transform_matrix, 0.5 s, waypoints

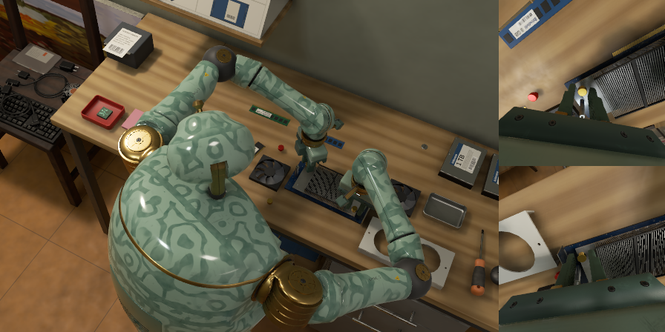R 513 -120 40, 1 0 -100, -21 98 0, 25. L 525 70 38, -1 0 -100, -42 -91 0, 25. Base. Camera -265 -467 1419, 40 39 -83, 73 -69 2
right matrix: -0.978 -0.211 0.006 0.513 -0.211 0.978 0.003 -0.120 -0.007 0.001 -1.000 0.040; gripper: 0.025
left matrix: 0.909 -0.418 -0.010 0.525 -0.418 -0.909 0.000 0.070 -0.009 0.005 -1.000 0.038; gripper: 0.025
base: 0.000 0.000 0.000

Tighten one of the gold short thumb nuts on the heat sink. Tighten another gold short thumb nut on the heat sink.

right matrix: -0.568 -0.823 0.001 0.513 -0.823 0.568 0.004 -0.120 -0.004 0.001 -1.000 0.040
left matrix: 0.947 0.321 -0.008 0.525 0.321 -0.947 0.003 0.070 -0.007 -0.006 -1.000 0.038
